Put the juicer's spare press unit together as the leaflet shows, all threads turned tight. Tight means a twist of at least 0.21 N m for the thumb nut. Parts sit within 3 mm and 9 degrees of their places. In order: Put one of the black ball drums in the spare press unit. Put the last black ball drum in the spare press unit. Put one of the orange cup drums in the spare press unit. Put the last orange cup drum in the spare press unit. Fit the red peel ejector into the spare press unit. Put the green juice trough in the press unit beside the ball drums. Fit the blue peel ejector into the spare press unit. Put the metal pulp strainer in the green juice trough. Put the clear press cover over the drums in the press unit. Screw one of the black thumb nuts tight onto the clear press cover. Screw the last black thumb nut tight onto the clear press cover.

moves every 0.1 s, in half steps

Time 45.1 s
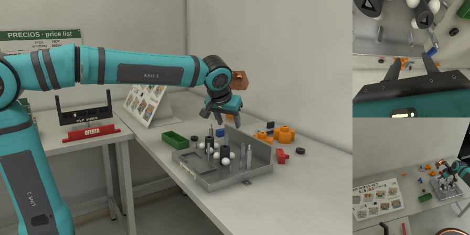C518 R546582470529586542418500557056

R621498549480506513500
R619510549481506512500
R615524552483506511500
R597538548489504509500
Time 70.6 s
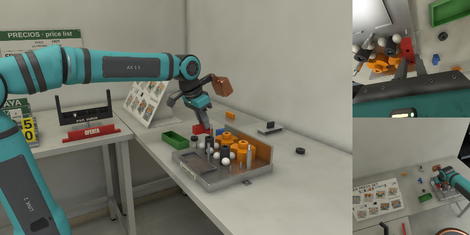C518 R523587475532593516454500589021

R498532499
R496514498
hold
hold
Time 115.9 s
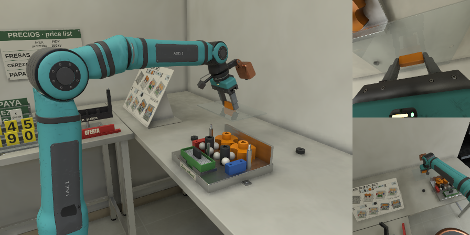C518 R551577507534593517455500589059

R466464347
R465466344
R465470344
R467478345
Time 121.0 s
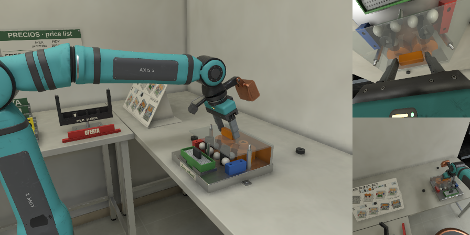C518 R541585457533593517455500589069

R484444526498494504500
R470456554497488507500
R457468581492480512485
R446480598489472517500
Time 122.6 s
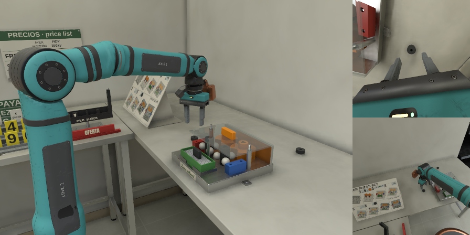C518 R515594506500600500414500552054

R499554498
R499528498
hold
hold
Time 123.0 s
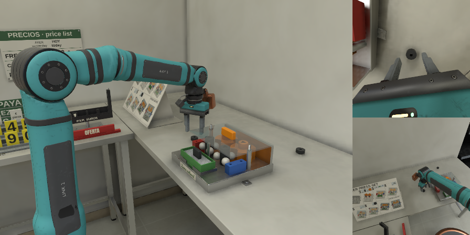C518 R514603506500600500414500552054

hold
hold
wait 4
R497510499
R497522499
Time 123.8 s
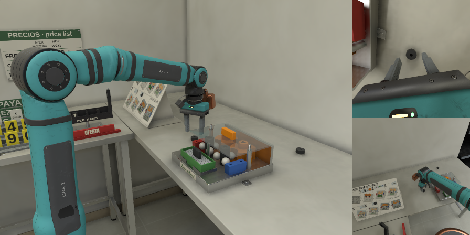C518 R514604506500600500414500552054

R497534499
R499536498
R499530498
R499522498
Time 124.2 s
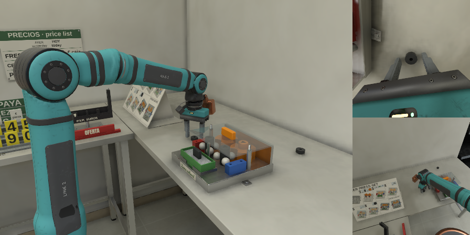C518 R515610506500600500414500552054

hold
R498504497
hold
R499498498500500500460
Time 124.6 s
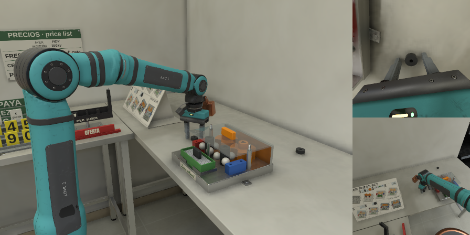C518 R515612506500600500414500552054

R499498498500500500460
R499498498500500500460
R499498498500500500469
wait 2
R498474497
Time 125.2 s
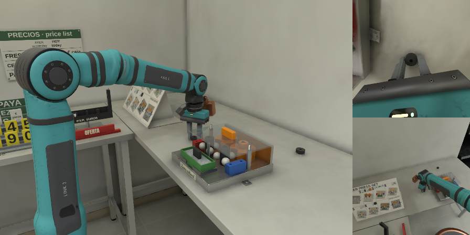C518 R515612506500600500414500552031

R499448494500498500500
R504420484500482500500
R511412475500464500500
R515418466500444500500
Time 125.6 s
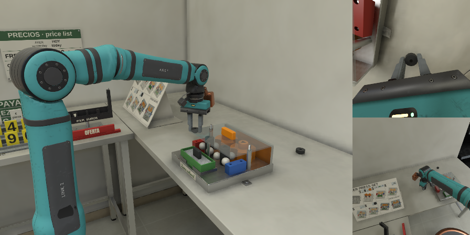C518 R516599504500600500409500541031

R518428460500434500500
R520440458499428498500
R521448455499426498500
R521452456500424500500
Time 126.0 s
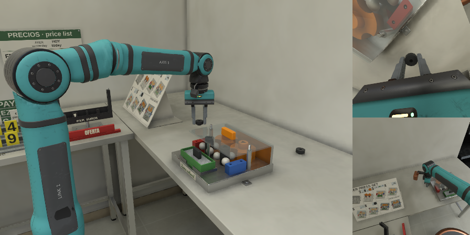C518 R519590497500600500400500500031

R520454455500424500500
R521454453498424500500
R523454451498426500500
R525454449498432499500
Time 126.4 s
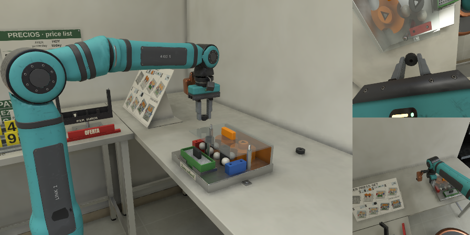C518 R523582489500600500410500457031

R524460447500438500500
R523474449500454500500
R519488453500468500500
R516510467498484499500
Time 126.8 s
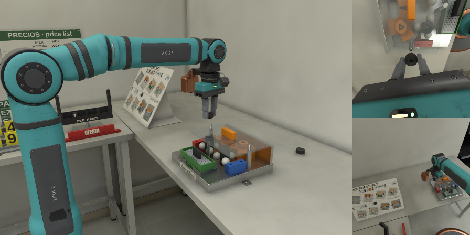C518 R527578481500600500425500434031

R508524481
R502522491
R498512496500500500500
hold
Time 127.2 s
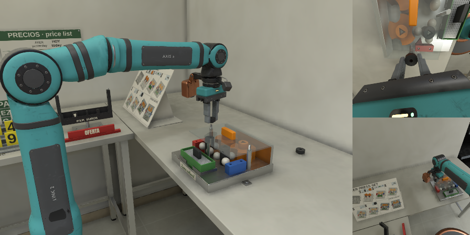C518 R528582480500600500426500433031

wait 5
R499500499
R499504499
R499506499
R499508499
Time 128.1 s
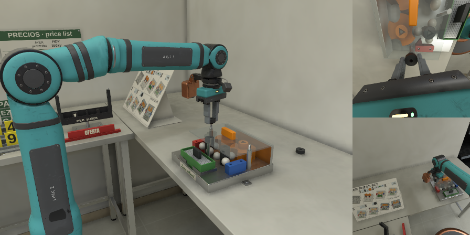C518 R528583480500600500426500433031

R499508499
R499510499
R499510499
R497510497
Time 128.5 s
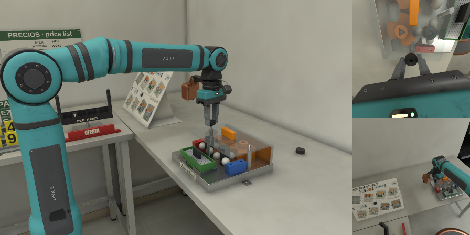C518 R528585480500600500426500433031

R497508497
hold
hold
R499500499500522500500
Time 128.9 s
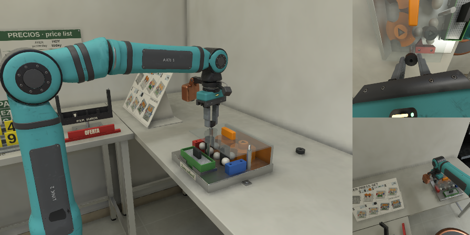C518 R528586480500600500426500433031

R499500499500550500500
R498500499500590500500
R498500499500618500500
R498500499500636500500
